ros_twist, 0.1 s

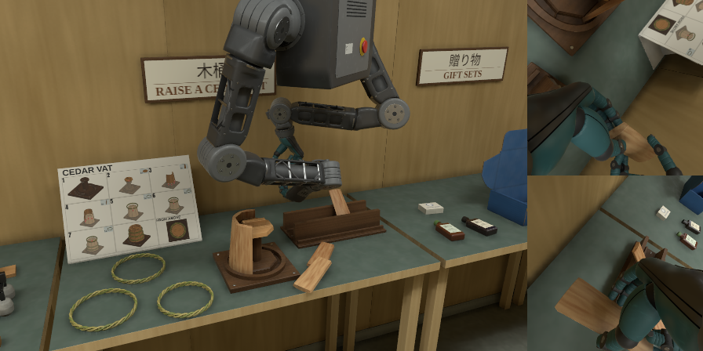R 196 -146 212, 31 26 -91, -59 -70 -40, 49, tips 15 6 124, 24 70 125, 6 70 125, -10 43 56. L 151 -91 203, 74 -67 6, -31 -26 91, 15, tips 15 -32 124, 23 -63 125, 6 -62 125, -10 -40 66. Base. Camera -464 1096 692, 48 -81 -33, -86 -51 -1

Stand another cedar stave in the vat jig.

right_twist: {linear: {x: 0.000, y: 0.000, z: 0.000}, angular: {x: 0.00, y: 0.00, z: 0.00}}
right_gripper: {position: 0.035}
right_thumb: {thumb_x: 0.000, thumb_y: 0.000, thumb_z: 0.000}
right_index: {index_x: 0.000, index_y: 0.000, index_z: 0.000}
right_middle: {middle_x: 0.000, middle_y: 0.000, middle_z: 0.000}
right_ring: {ring_x: 0.000, ring_y: 0.000, ring_z: 0.000}
left_twist: {linear: {x: 0.000, y: 0.000, z: 0.000}, angular: {x: 0.00, y: 0.00, z: 0.00}}
left_gripper: {position: 0.007}
left_thumb: {thumb_x: 0.000, thumb_y: 0.000, thumb_z: 0.000}
left_index: {index_x: 0.000, index_y: 0.011, index_z: 0.000}
left_middle: {middle_x: 0.000, middle_y: 0.000, middle_z: 0.000}
left_ring: {ring_x: 0.000, ring_y: 0.000, ring_z: 0.000}
cmd_vel: {linear: {x: 0.000, y: 0.000}, angular: {z: 0.00}}
